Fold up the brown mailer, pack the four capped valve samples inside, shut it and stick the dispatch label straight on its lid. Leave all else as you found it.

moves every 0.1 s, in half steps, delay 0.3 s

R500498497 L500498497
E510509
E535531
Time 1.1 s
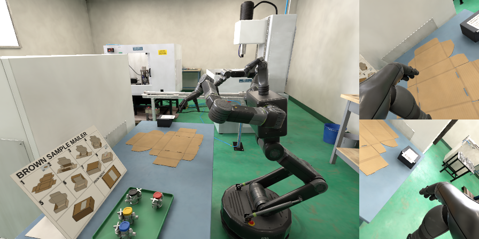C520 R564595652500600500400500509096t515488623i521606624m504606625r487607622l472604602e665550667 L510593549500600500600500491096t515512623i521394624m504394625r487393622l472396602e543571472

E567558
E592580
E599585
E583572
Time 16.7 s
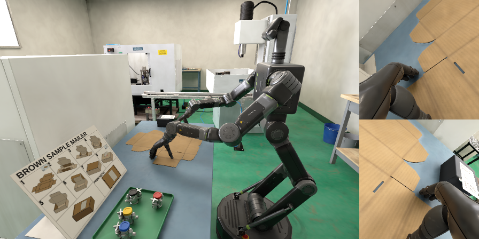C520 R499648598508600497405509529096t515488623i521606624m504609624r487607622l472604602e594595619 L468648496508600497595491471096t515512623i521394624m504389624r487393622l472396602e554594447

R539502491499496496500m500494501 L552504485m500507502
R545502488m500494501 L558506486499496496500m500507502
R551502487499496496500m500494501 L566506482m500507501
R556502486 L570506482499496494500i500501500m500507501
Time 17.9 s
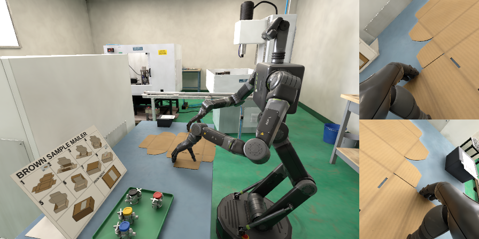C520 R526648591509600498403509523096t515488623i521605624m503606625r487607622l472604602e615596629 L502648486508600498597492477096t515512623i521395624m504394625r487393622l472396602e578602424

R545504488499496496500 L554506486499496494500
R535504492e519490513 L543506488
R528502495499498496500 L533506492
R524504496m501497501 L529506493499498496500m500504501
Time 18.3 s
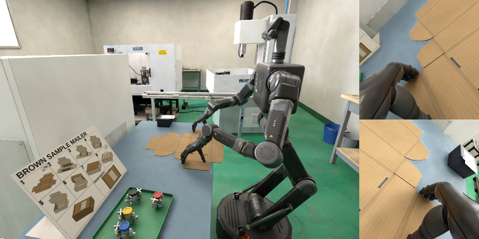C520 R536648588509600498402509520096t515488623i521607624m503606625r487607622l472604602e621595631 L515648483508600499598492480096t515512623i521395624m504394625r487393622l472396602e587602418

R519498495499498496500 L527502493499498494500
R508476497498498490500 L511478496498498488500
R492446499497500484500 L494448501497500484500
R483416497498500488500m500501500 L486416511498500488500m500499500
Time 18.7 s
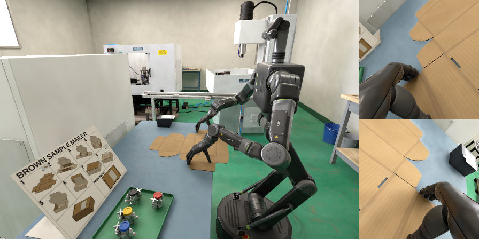C520 R542648587509600499402509518096t515488623i521606624m504606625r487607622l472604602e624593633 L522648482508600499598491482096t515512623i521395624m504394625r487393622l472396602e591601415

R486400488m500503499 L491400516m500497499
R489392484 L495392519499500496500m500496499
R491398483500500498500 L497398519
R494434489 L498434513
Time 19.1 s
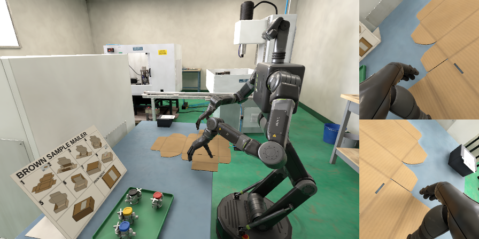C520 R541635586516599497403516518096t515488623i521606624m504604626r487607622l472604602e616590634 L521635482516599497597484482096t515512623i521395624m504397626r487393622l472396602e582599418

R499476496 L501478504
L502498500
hold
B499500500
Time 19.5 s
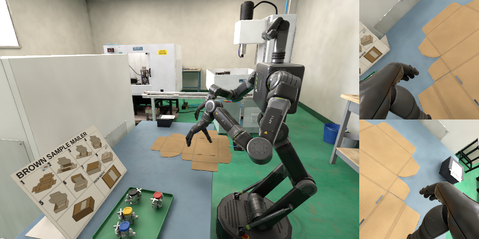C520 R539618584517598497403517518096t515488623i521606624m504606625r487607622l472604602e609588633 L521619486517598497597482482096t515512623i521395624m504394625r487393622l472396602e574598421

B491500499
B477500498
B465500498
B460501498
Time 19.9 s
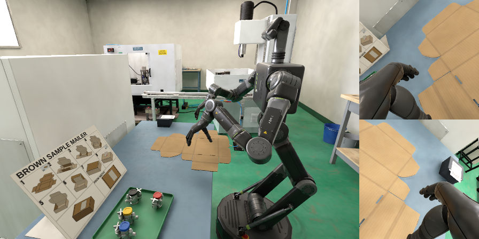C520 R539619584517598497403518518096t515488623i521606624m504606625r487607622l472604602e611588633 L521619486518598497597482482096t515512623i521395624m504394625r487393622l472396602e576598421

B464501498
B478500498
hold
hold
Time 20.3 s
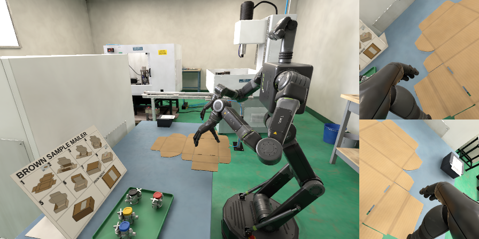C520 R556618581517599497403517518096t515488623i521606624m504606625r487607622l472604602e627588630 L537618483517598497597483481096t515512623i521395624m504394625r487393622l472396602e591598418

hold
hold
hold
hold
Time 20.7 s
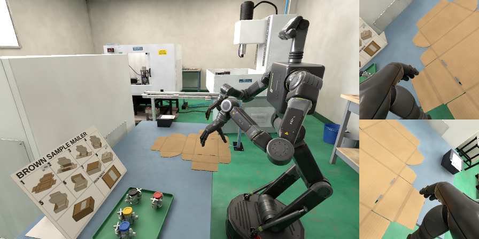C520 R557619581518598497403518519096t515488623i521606624m504606625r487607622l472604602e628589630 L538619483518598497597482481096t515512623i521395624m504394625r487393622l472396602e592598418

hold
hold
hold
hold
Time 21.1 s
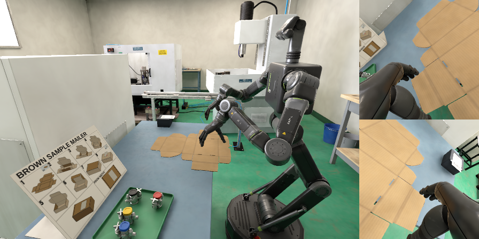C520 R558618581517599497403517519096t515488623i521606624m504606625r487607622l472604602e629588630 L539618483517598497597482481096t515512623i521395624m504394625r487393622l472396602e592598418

Li500499500
Lt514491502i501494498m500498500
Lt545464498i502483492m500486498r499494498l499499499
Lt559435481i504471481m500473492r498484493l497496498
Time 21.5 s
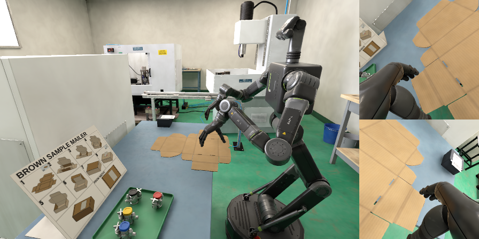C520 R558619581517598497403518519096t515488623i521606624m504606625r487607622l472604602e629588630 L539619483518598497597482481096t515512623i521394624m504394625r487393622l472396602e592598418

Lt541415461i504471478m500463482r496469483l493489492
Lt501419454i503482484r497476485l490481483
Lt481447468m500485489r497481484l492487488
Lt480475485i501497496m500493493r498491490l495494493
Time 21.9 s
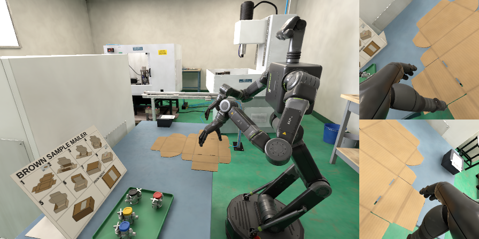C520 R558618581517598497403517519096t515488623i521606624m504606625r487607622l472604602e629588630 L539619483518598497597482481079t571466615i524372612m504372621r486382617l470395602e592598418

Lt489492497i501497496m500494495r499494494l498498497
R496498501 L502500502t494497500l499500499
R465496500500494500500 L509512525502502510500l499497497
R427494501500490500500 L516528552506506519500t498499499m501499499
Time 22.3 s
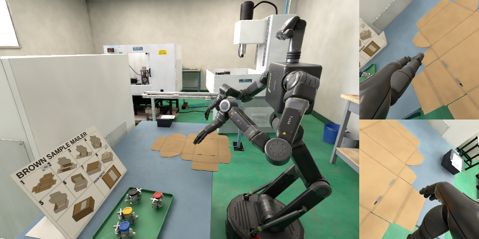C520 R558618581517598497403517519096t515488623i521606624m504606625r487607622l472604602e629588630 L539619483518598497597482481029t560398575i526359599m504350605r482357599l461381590e592598418

R407494503500488498500 L518536566508508523500t499499499m501498498
R403494502500486498500 L519536568509508525500l500500499
R403492502500486500500 L519536568507508525500
R405492501500486500500 L521538567507508525500
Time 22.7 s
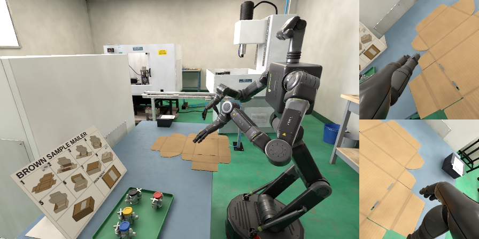C520 R548618581518598498403518514096t515488623i521606624m504606625r487607622l472604602e620588626 L541623490509600499597491478030t555396575i527357597m504346602r482355598l461379588e596602421

R407492503500486500500 L521538567509506525500t501500500l499496495
R405492501500486502500 L520538565509506525500
R405492501500486502500 L520536565509508525500t501501500l499496495
R405492501500486500500 L520536565507508525500t499500500e532522529
